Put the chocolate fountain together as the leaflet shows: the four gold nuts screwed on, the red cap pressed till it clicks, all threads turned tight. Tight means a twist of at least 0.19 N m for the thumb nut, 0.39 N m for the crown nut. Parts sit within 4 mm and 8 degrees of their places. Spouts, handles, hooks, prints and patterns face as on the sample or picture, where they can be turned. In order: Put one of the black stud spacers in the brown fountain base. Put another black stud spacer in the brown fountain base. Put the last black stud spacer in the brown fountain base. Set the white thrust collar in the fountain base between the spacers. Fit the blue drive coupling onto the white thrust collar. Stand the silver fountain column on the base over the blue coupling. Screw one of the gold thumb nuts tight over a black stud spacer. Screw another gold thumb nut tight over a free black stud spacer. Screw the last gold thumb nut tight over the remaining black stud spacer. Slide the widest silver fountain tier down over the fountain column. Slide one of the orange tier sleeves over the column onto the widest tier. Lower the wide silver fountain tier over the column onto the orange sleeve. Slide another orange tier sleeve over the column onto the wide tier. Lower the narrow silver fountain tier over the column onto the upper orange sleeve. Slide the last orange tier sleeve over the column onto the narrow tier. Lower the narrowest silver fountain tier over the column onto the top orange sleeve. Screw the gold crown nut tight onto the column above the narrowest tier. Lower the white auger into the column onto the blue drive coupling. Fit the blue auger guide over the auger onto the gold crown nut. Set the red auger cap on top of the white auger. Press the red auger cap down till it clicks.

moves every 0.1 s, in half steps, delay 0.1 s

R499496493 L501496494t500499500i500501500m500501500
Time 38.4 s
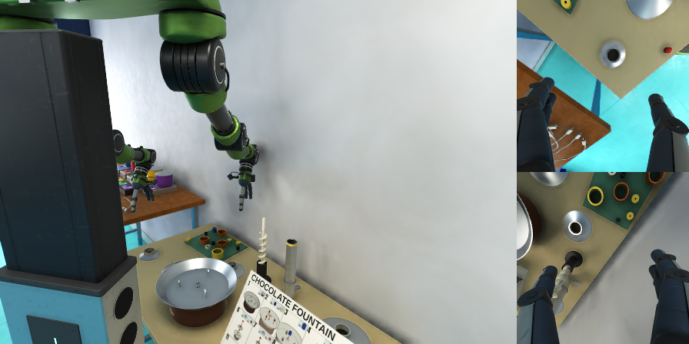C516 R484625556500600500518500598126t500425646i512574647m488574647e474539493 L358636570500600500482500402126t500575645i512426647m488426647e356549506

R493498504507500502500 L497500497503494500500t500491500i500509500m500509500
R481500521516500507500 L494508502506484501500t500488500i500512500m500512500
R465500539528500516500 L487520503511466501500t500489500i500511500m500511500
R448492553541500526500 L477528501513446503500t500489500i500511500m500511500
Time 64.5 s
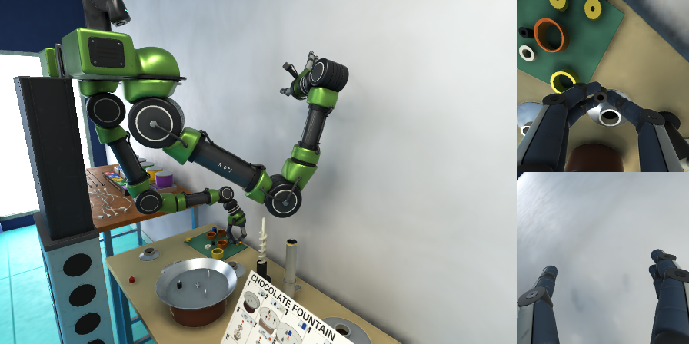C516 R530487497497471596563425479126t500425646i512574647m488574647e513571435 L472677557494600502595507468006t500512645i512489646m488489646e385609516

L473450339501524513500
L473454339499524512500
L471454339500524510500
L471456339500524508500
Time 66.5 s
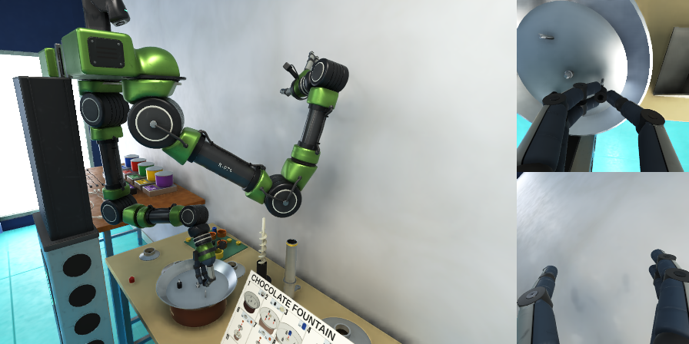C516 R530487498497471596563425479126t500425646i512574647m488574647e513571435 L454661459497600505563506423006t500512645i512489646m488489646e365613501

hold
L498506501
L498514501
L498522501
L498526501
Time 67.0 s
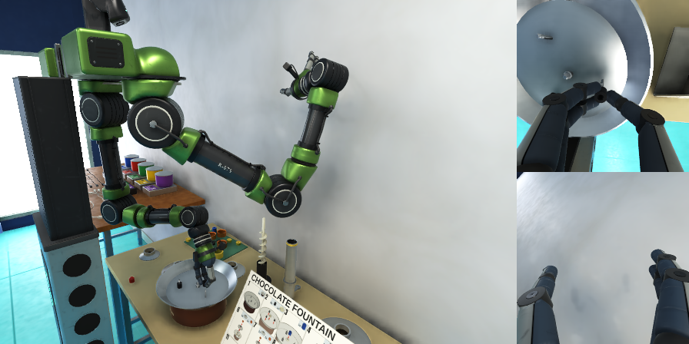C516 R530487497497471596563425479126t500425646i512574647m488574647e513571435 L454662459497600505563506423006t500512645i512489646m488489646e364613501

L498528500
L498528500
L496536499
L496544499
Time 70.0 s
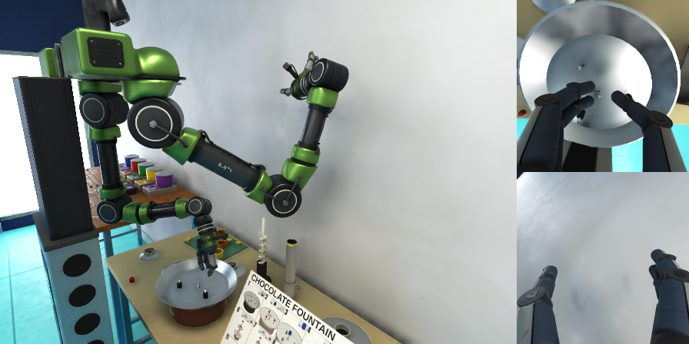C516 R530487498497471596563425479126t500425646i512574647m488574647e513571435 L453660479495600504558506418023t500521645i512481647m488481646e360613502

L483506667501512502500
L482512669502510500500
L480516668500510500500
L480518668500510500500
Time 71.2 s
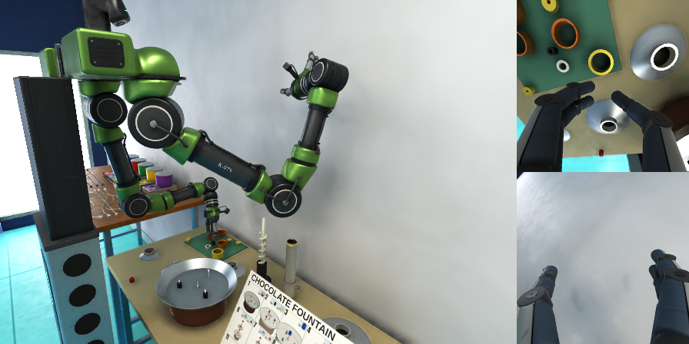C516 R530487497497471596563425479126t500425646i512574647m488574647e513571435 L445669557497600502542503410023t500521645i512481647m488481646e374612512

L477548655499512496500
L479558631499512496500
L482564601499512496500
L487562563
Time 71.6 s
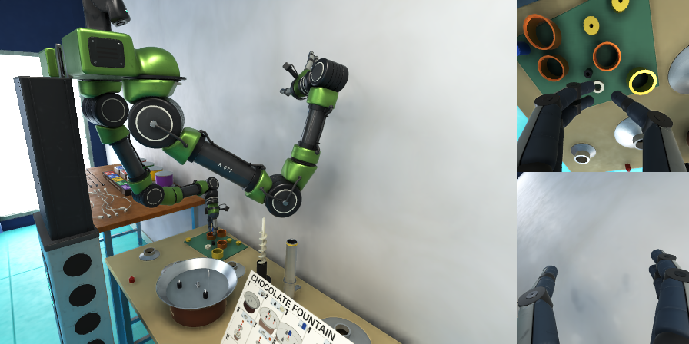C516 R530487498497471596563425479126t500425646i512574647m488574647e513571435 L442677580499600501536501407023t500521645i512481647m488481646e382607527

L492552533500506498500
L495536513
hold
hold
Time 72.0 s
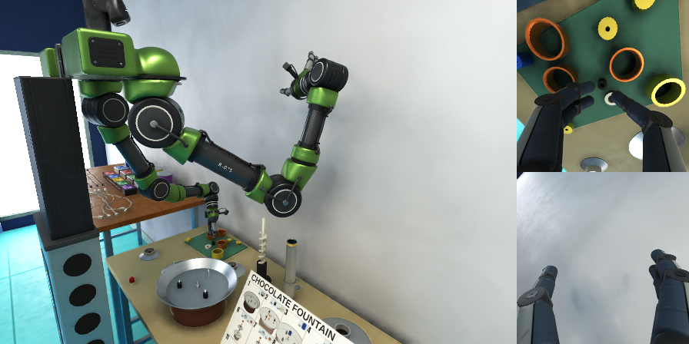C516 R530487498497471596563425479126t500425646i512574647m488574647e513571435 L441685586500600500533500406023t500521645i512481647m488481646e386603536

hold
hold
L499510498t500498500i500502500m500502500
L498522493i500502499
L498536493i500502500
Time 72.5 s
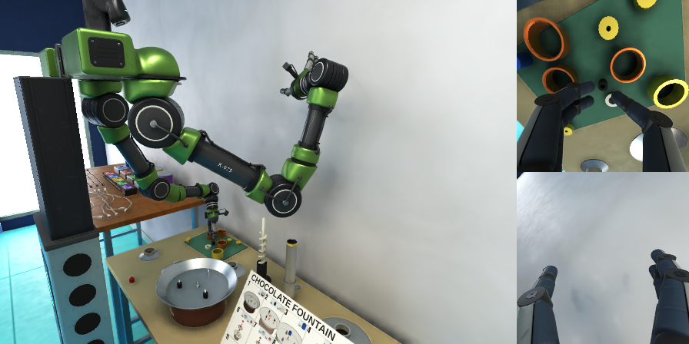C516 R530487498497471596563425479126t500425646i512574647m488574647e513571435 L441686586500600501533501406022t500520645i512481647m488481646e387603536

L497542495t500498499i500502499m500502499
L497542497t500501500i500499500m500499500
L497536497t500497499i500502499m500503499
L498524500t500494499i500504499m500505499
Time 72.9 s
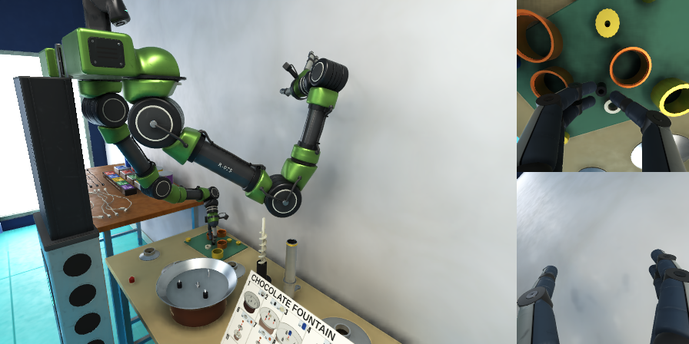C516 R530487498497471596563425479126t500425646i512574647m488574647e513571435 L441692586500600500533500406018t500518644i512483646m488483646e388602538

Lt500491497i500506498m500507498
Lt500493498i500506499
Lt500505502i500497501m500496501
Lt500508503i500495502m500495502
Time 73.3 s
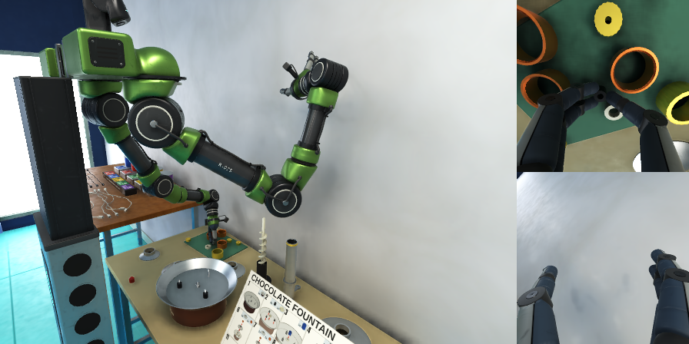C516 R530487498497471596563425479126t500425646i512574647m488574647e513571435 L441695586500600501533501406008t500512643i512486645m488487645e389601539

Lt500508503m500494502
Lt500503501m500497501
Lt500496500i500504500m500504500
Lt500494500i500505500
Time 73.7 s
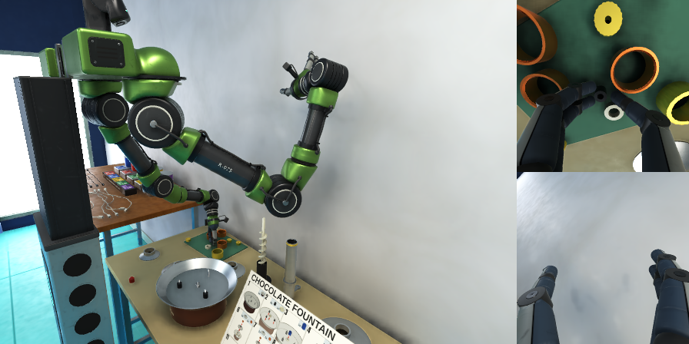C516 R530487498497471596563425479126t500425646i512574647m488574647e513571435 L441695586500600501533501406020t500520646i512482647m488482647e389601539

L498500500t500494500i500505500m500505500
Lt500494500i500505500m500505500
Lt500494500i500505500m500505500
Lt500499500i500505500m500505500
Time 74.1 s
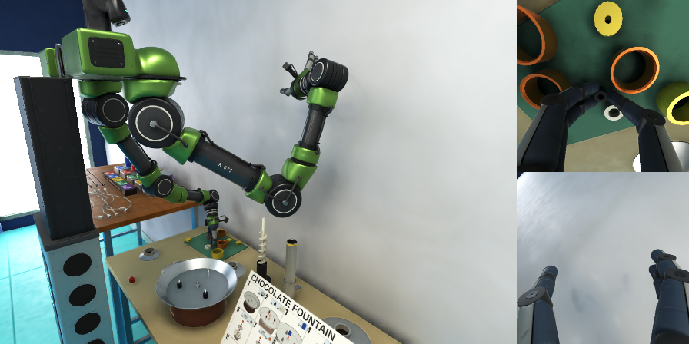C516 R530487498497471596563425479126t500425646i512574647m488574647e513571435 L441695586500600500533500406010t500514646i512487647m488487647e389601539

L499498498t500496498i500502499m500502499
L499490498t500492496i500505497m500504497
L499480498t500488494i500507496m500507496
L498470500
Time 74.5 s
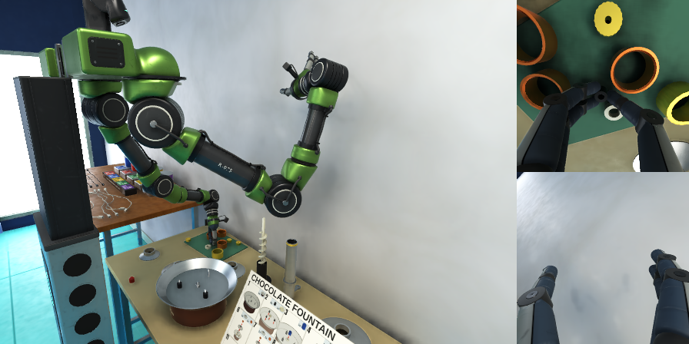C516 R530487498497471596563425479126t500425646i512574647m488574647e513571435 L441695586500600501533501406007t500513646i512488647m488488647e389601539

L496466499t500491496
L496474499i500508497
Lm500508497
hold
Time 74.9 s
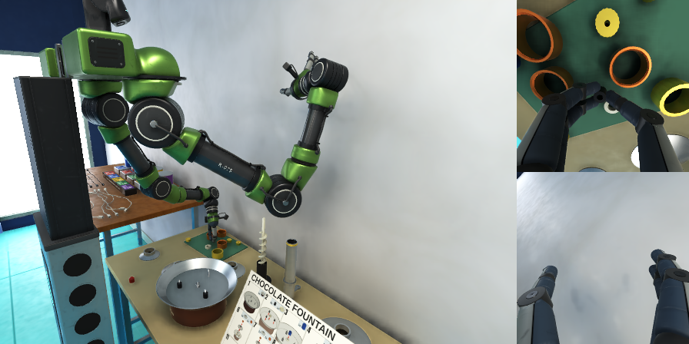C516 R530487498497471596563425479126t500425646i512574647m488574647e513571435 L441691586500600501533501406005t500511645i512488646m488488646e387602537

hold
hold
L499484496
L500470490
L504450468
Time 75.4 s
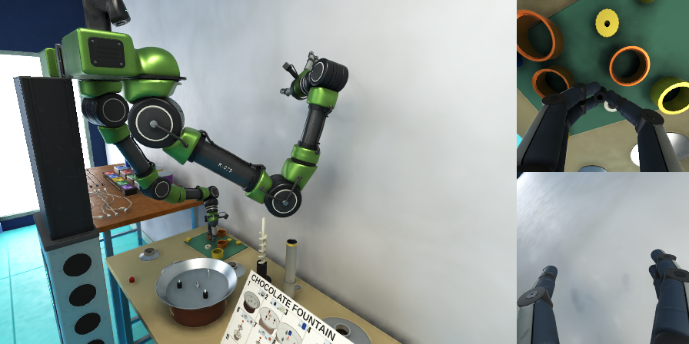C516 R530487498497471596563425479126t500425646i512574647m488574647e513571435 L441690586500600500533500406005t500511645i512488646m488488646e387603537

L508436440501500502500
L511428402
L515426370503500503500
L518430348
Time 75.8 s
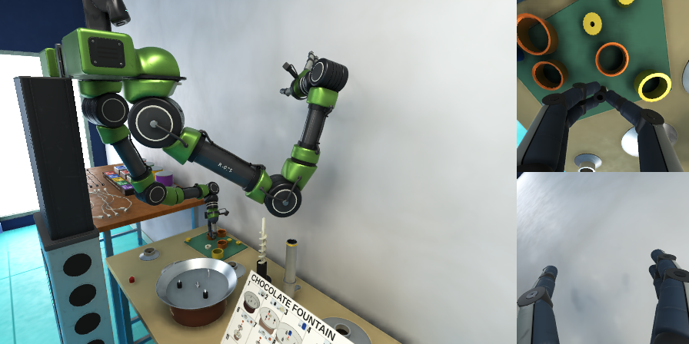C516 R530487498497471596563425479126t500425646i512574647m488574647e513571435 L442681578499600501533501406005t500511645i512488646m488488646e383607528

L519432336501500502500
L518436331501500502500
L516440329
L517442327502500500500
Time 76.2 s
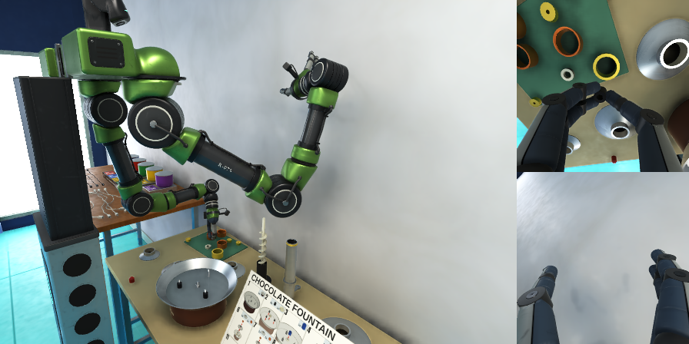C516 R530487497497471596563425479126t500425646i512574647m488574647e513571435 L445671555498600503533504406005t500511645i512488646m488488646e375612513

L517444327
L517444327
L515446327500500498500
L515450327
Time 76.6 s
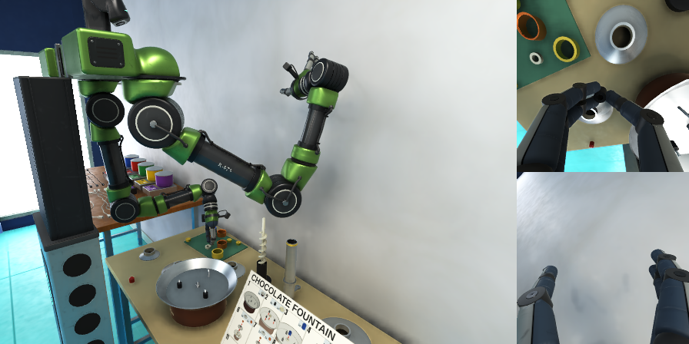C516 R530487497497471596563425479126t500425646i512574647m488574647e513571435 L448662528497600505533506406005t500511645i512488646m488488646e366613504

L515456327500502498500
L514476337501500496500
L511500352
L507526395500498498500
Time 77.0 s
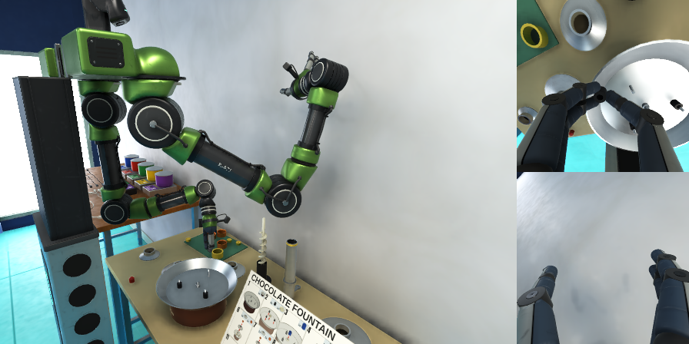C516 R530487497497471596563425479126t500425646i512574647m488574647e513571435 L451655505498600506533507406005t500511645i512488646m488488646e362613502

L502542439
L500538473
L500524492500500498500
Lt500493498i500509497
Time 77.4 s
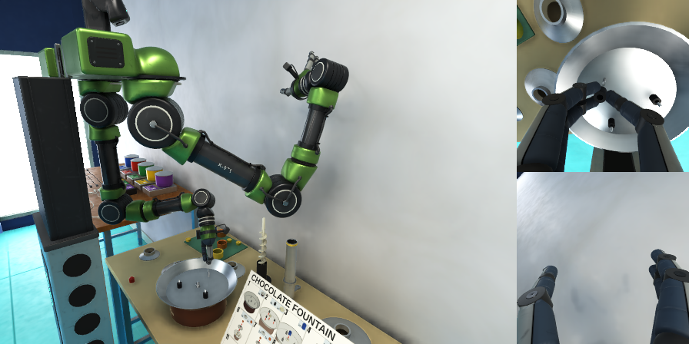C516 R530487497497471596563425479126t500425646i512574647m488574647e513571435 L452660488498600507533507406005t500511645i512488646m488488646e361613502

hold
hold
hold
L496508501t500491496i500507497
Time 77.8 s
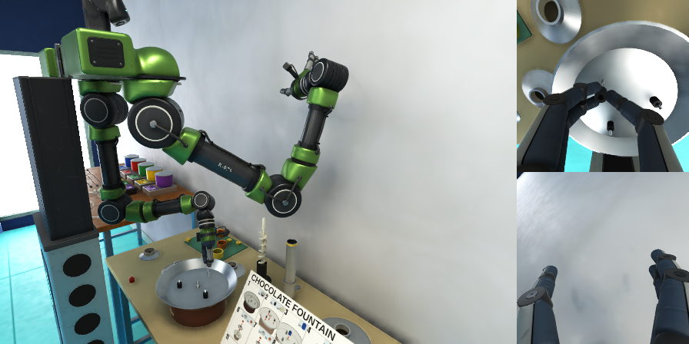C516 R530487497497471596563425479126t500425646i512574647m488574647e513571435 L452661488499600507533507406006t500512646i512489646m488489646e361613502

L494514501
L494522501
L496524501
L496528499
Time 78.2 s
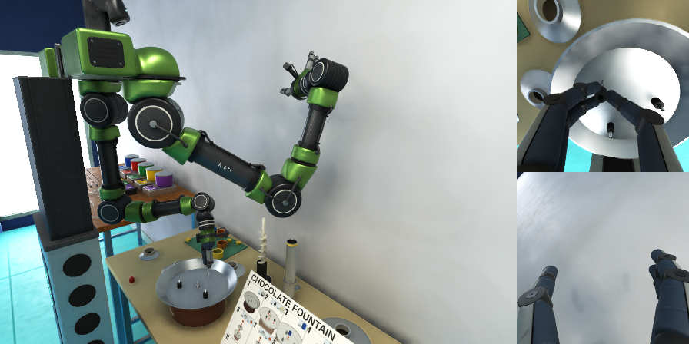C516 R530487497497471596563425479126t500425646i512574647m488574647e513571435 L452663488499600507533507406005t500512645i512489646m488489646e360613502

L498530500
L498536500
L498544501
L498544501
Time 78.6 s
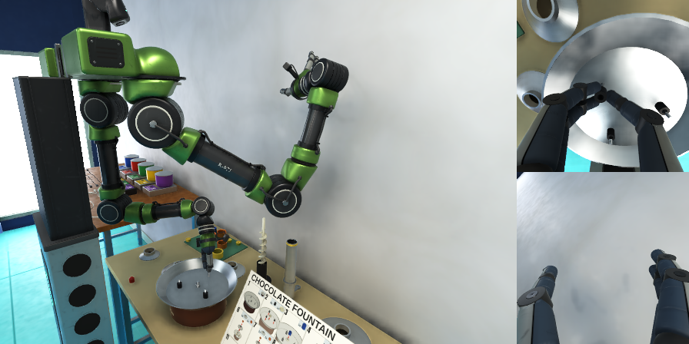C516 R530487497497471596563425479126t500425646i512574647m488574647e513571435 L452667488499600507533507406005t500512645i512489646m488489646e360613502

L496538501
hold
L496512499
L498504500
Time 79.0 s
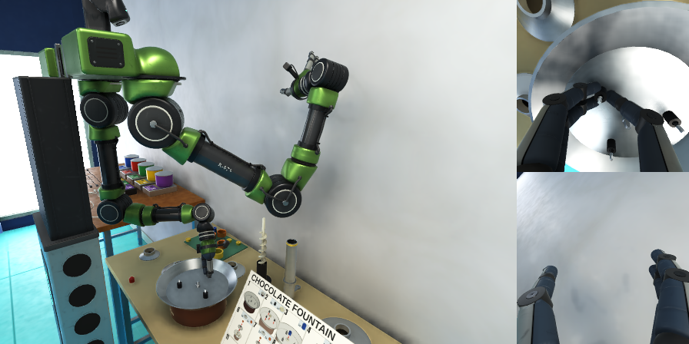C516 R530487497497471596563425479126t500425646i512574647m488574647e513571435 L452674488499600507533507406005t500512645i512489646m488489646e360613502

hold
hold
Lt500494498i500506498m500506498
Lt500498499i500502499m500502499
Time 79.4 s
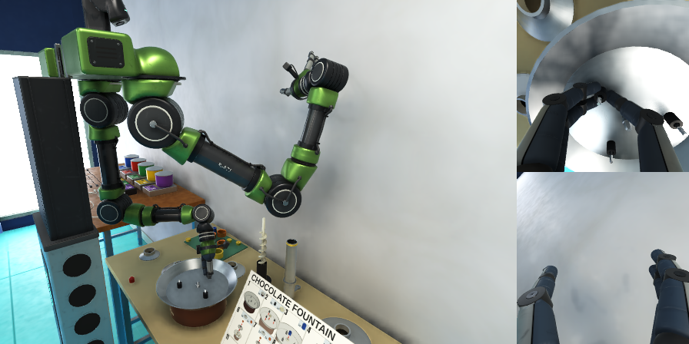C516 R530487497497471596563425479126t500425646i512574647m488574647e513571435 L452674488499600507533507406006t500512645i512489646m488489646e360613502

Lt500501500i500499500m500499500
Lt500502500i500498500m500498500
Lt500503500i500497500m500497500
L498494500t500504500i500496500m500496500
L498480500t500513500i500487500m500486500
L497462503498500500500t500517500i500485500m500485500
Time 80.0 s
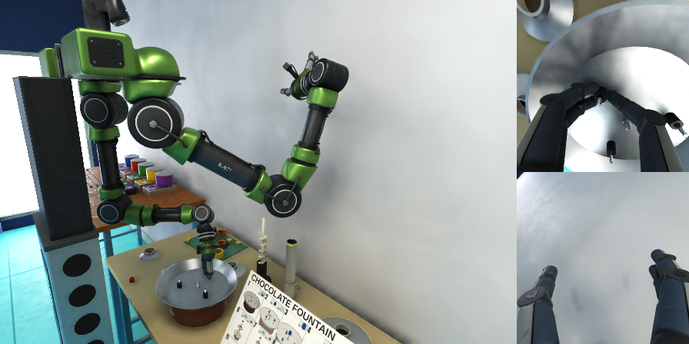C516 R530487497497471596563425479126t500425646i512574647m488574647e513571435 L452674488499600507533507406012t500515645i512485646m488486646e360613502

L499440520490494500500t500513500
L497426547483488502500
L494438587481482504500
L489460625485478505500
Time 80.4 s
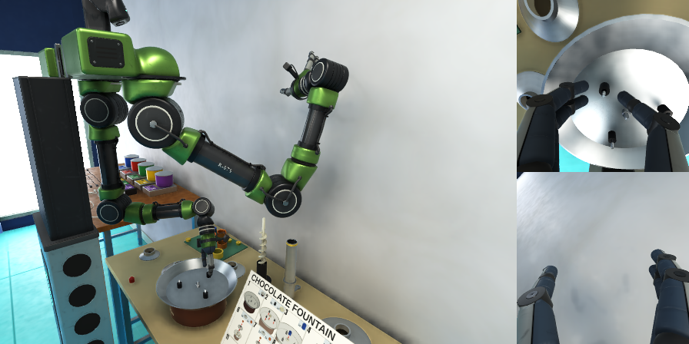C516 R530487497497471596563425479126t500425646i512574647m488574647e513571435 L452668489499600505534505406040t500530645i512472647m488472646e360613502

L480486652491478504500
L474502662495478503500
L469516665500478502500
L467522665504476501500
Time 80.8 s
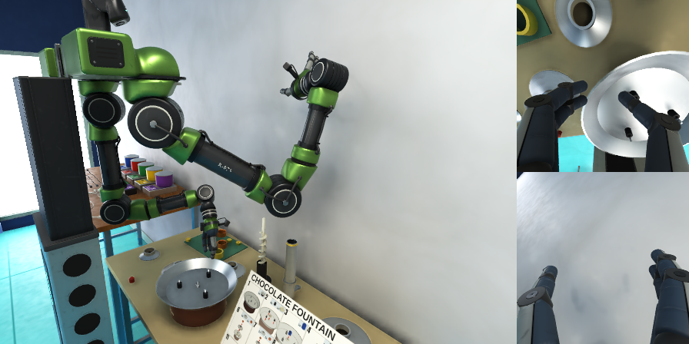C516 R530487498497471596563425479126t500425646i512574647m488574647e513571435 L450662511497600496546498411042t500530645i512471647m488471646e361613502

L465528664506476501500
L463532664506476499500
L463536664506476499500
L461540663506476499500
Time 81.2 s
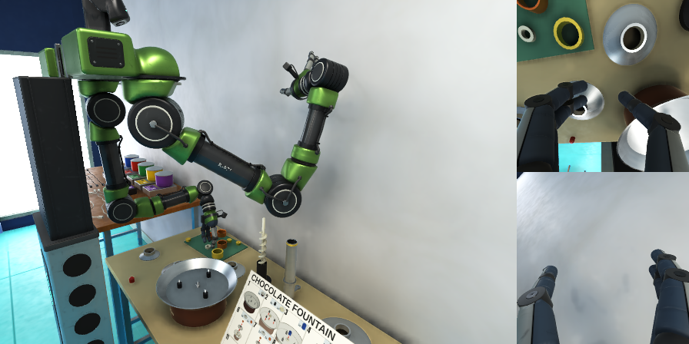C516 R530487497497471596563425479126t500425646i512574647m488574647e513571435 L445666536497600496557498418042t500530645i512471647m488471646e365613504

L461544661506476499500
L460550657507474498500
L464558642507474498500
L469566622505476497500
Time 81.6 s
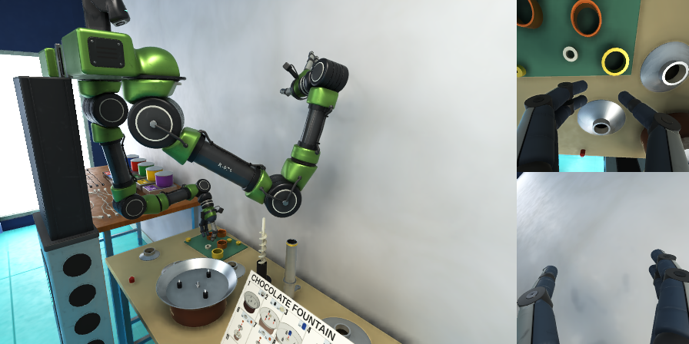C516 R530487498497471596563425479126t500425646i512574647m488574647e513571435 L440672558498600497566499425042t500530645i512471647m488471646e371612512

L478566585505482497500
L484558550
L491540520502494499500
hold
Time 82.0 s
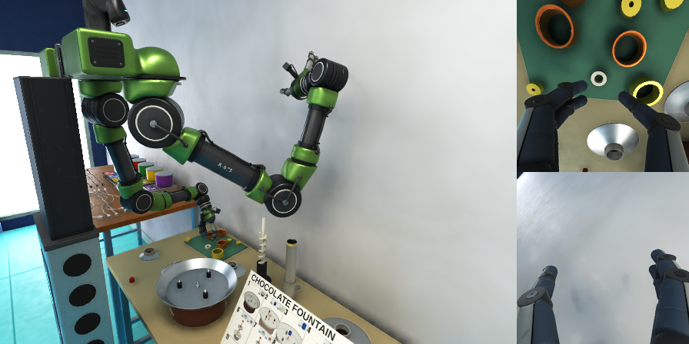C516 R530487498497471596563425479126t500425646i512574647m488574647e513571435 L436683577500600499575500434042t500530645i512471647m488471646e374611519

hold
hold
hold
L498512500t500496500i500504500m500504500
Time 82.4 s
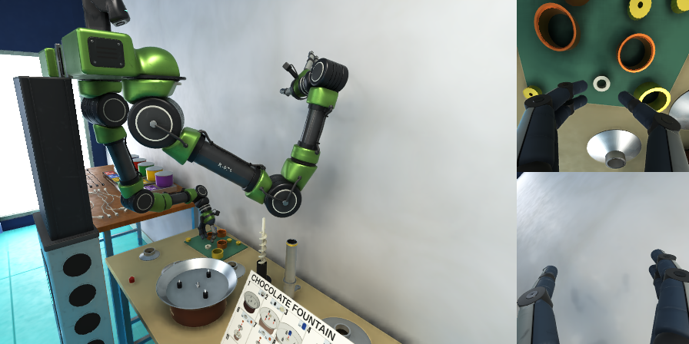C516 R530487497497471596563425479126t500425646i512574647m488574647e513571435 L435686578500600500576500435042t500530645i512471647m488471646e374610520

L498526500t500498500i500502500m500502500
L498542500t500494499i500505499m500504499
L498550500t500499500i500501500m500501500
L498546500t500496499i500503499m500503499
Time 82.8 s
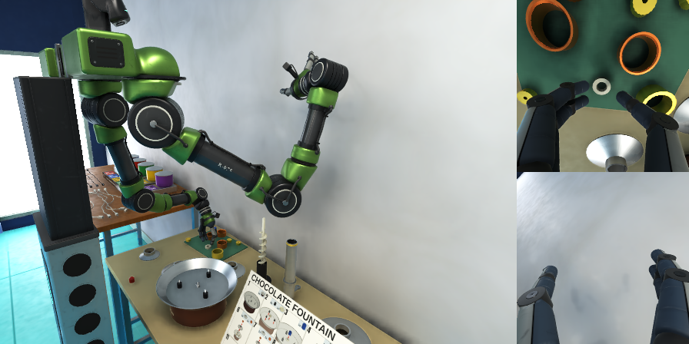C516 R530487498497471596563425479126t500425646i512574647m488574647e513571435 L435689578500600500576500435037t500528645i512473646m488473646e375610521

L498538500t500500501i500501501m500501501
L497524497t500497500i500502500m500501500
Lt500501501i500500501m500500501
L498504500
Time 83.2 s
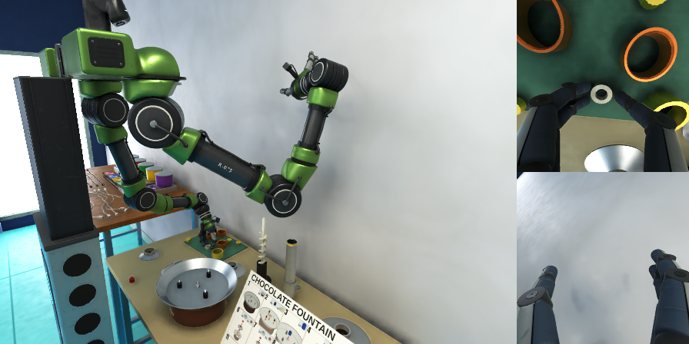C516 R530487498497471596563425479126t500425646i512574647m488574647e513571435 L435696578500600500576500435032t500525645i512475646m488475646e376610523

hold
Lt500501500
hold
Lt500495500i500505500m500504500
Lm500505500
L498502500t500495500i500506500m500505500
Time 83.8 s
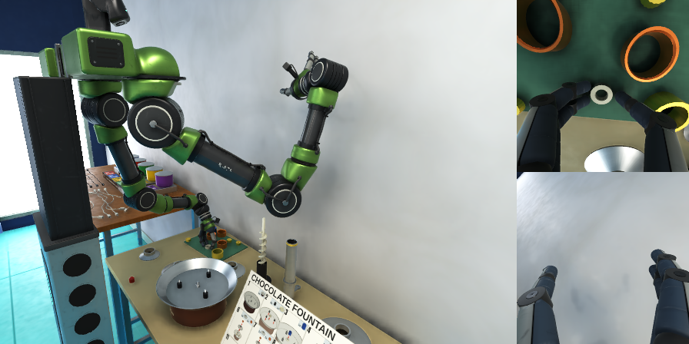C516 R530487498497471596563425479126t500425646i512574647m488574647e513571435 L435696578500600500576500435034t500526646i512475647m488475647e376610523

Lt500495500i500506500m500505500
Lt500499500i500506500m500501500
Li500506500
L499502498t500498499i500503499m500502499
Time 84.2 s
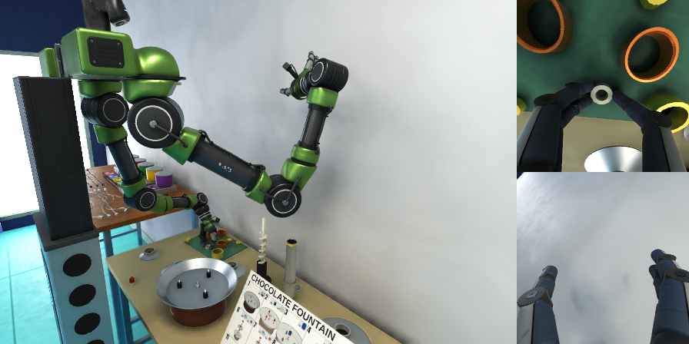C516 R530487497497471596563425479126t500425646i512574647m488574647e513571435 L435696578500600500576500435026t500522646i512479648m488479647e376610523

L499492498500500500500t500494498i500505498m500505498
L499482498t500490497i500507498m500508498
L498472500t500488496i500508497m500509497
L498468500
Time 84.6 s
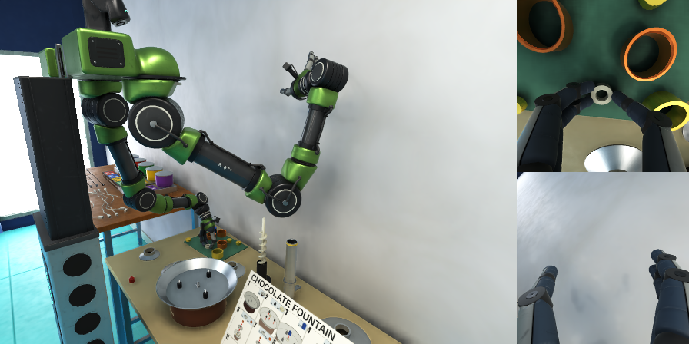C516 R530487498497471596563425479126t500425646i512574647m488574647e513571435 L435695578500600500576500435023t500521646i512480647m488480647e376610522

L499476498i500508497
hold
L498494500
hold
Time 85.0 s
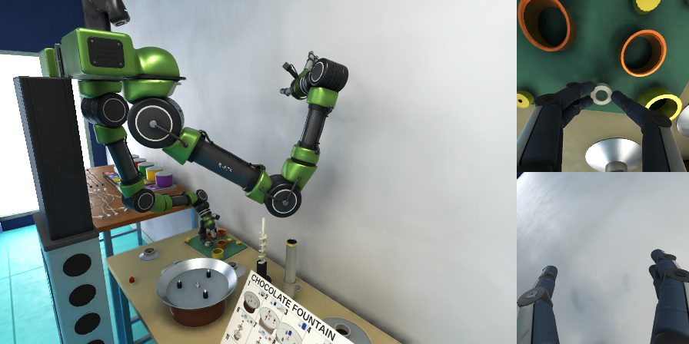C516 R530487497497471596563425479126t500425646i512574647m488574647e513571435 L435691578500600500576500435022t500520645i512481647m488480646e375610521

Lt500491497i500506498m500508498
Lt500493498i500505499m500506499
L498496500
L499484496m500507498
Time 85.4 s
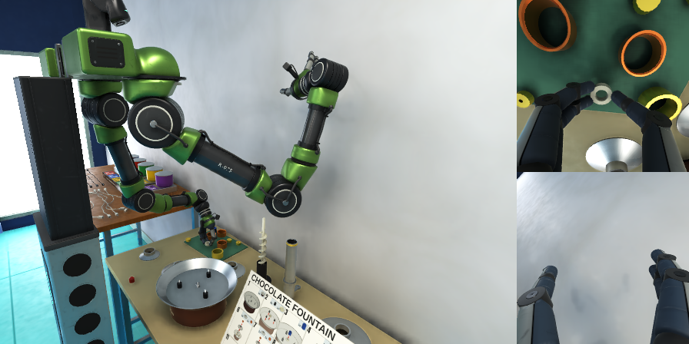C516 R530487498497471596563425479126t500425646i512574647m488574647e513571435 L435691578500600500576500435023t500520645i512480647m488479647e375610521

L501468488501498502500i500506498
L504448464503496505500
L510434434504496507500
L514428398504496507500
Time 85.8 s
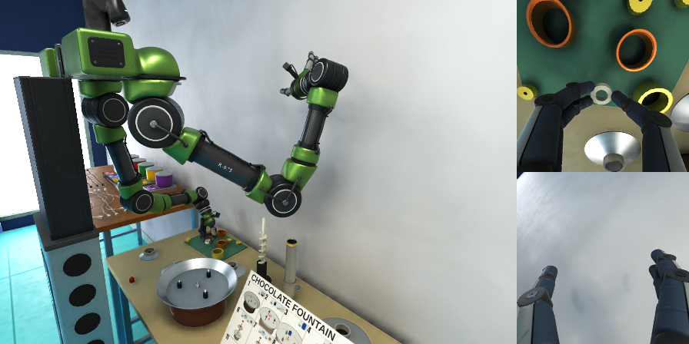C516 R530487498497471596563425479126t500425646i512574647m488574647e513571435 L436686575499600501577502436023t500520645i512480647m488480647e374611519

L516428372504496507500
L516434354503496505500t500491497i500507498m500508498
L516438346501496504500t500490497i500508498
L515442341500496502500m500509497
